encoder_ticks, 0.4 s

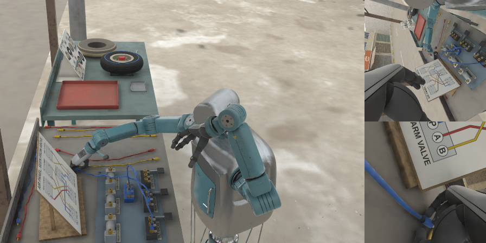R joints 51 59 -43 78 48 -51 -1, 597 -503 839, 6 -34 -94, 98 19 0, 13, tips 17 27 107, 17 67 107, 6 43 75. L joints 149 54 -70 83 125 -102 -49, 388 277 1392, 58 5 -81, 0 100 6, 96, tips 15 12 123, 21 -106 124, 4 -106 125. Torso joints 264. Base. Camera 886 1295 2153, -37 -79 -49, -92 40 7
2624,2724,1562,2937,2598,1471,2031,13,17,27,107,17,67,107,6,43,75,3742,2667,1252,2995,3472,891,1492,96,15,12,123,21,-106,124,4,-106,125,264,0,0,2048

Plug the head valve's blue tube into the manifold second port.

2628,2720,1560,2926,2611,1479,2008,13,17,26,107,17,66,108,6,44,75,3741,2666,1252,2994,3472,891,1491,96,15,12,123,21,-106,124,4,-106,125,264,0,0,2048
